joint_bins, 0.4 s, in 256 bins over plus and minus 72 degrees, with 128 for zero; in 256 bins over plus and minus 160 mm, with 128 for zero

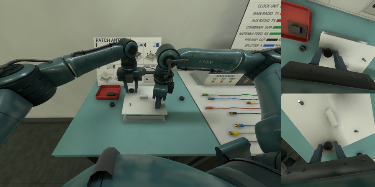R joints 99 52 -90 124 -81 93 -166, 365 -181 878, 0 0 -100, 85 -53 0, 38. L joints 94 -4 -86 63 92 -94 53, 489 -83 876, 0 0 -100, -26 -97 0, 38. Torso joints 259. Base. Head -16 42. Camera 110 -23 1194, 71 -21 -67, -28 -96 0

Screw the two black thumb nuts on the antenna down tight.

129 128 127 128 128 127 169 44 128 128 129 128 127 127 87 45 128 128 128 128 128 128
